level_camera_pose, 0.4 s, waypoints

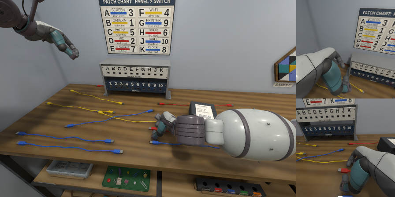R 34 460 405, -52 84 17, 32 0 95, 18, tips 24 31 133, 26 85 135, 8 54 93. L -313 142 550, 51 83 24, 41 1 -91, 17, tips 24 -32 133, 26 -85 135, 8 -55 93. Base. Head -5 34. Camera 459, 0 56 83, 100 0 0
R509615351448584517532500595018t500500500i500500500m500500500 L422536387551583524541501409017t500500500i500500500m500500500 B500500500 E500500

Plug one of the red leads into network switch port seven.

R509616352449584518533500594016t499502501i499498500m500499500 Li500499500m501500500
